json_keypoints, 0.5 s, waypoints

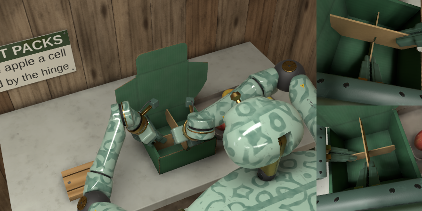R 532 4 97, 60 -1 -80, 0 -100 0, 2. L 582 55 54, -1 -60 -80, -100 0 1, 2. Base. Camera -267 382 1070, 68 -26 -69, -39 -92 -4
{"right": {"points": [460.0, 4.5, 192.7, 531.9, 14.9, 96.5, 531.9, -7.3, 96.6]}, "left": {"points": [583.0, 127.3, 149.2, 571.2, 54.9, 53.6, 593.4, 54.9, 53.4]}, "base": [0.0, 0.0, 0.000]}

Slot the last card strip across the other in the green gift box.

{"right": {"points": [460.0, 3.9, 151.3, 531.8, 13.6, 55.0, 531.8, -6.4, 55.1]}, "left": {"points": [583.0, 127.3, 146.8, 571.9, 54.4, 51.6, 592.1, 54.5, 51.3]}, "base": [0.1, 0.0, 0.000]}
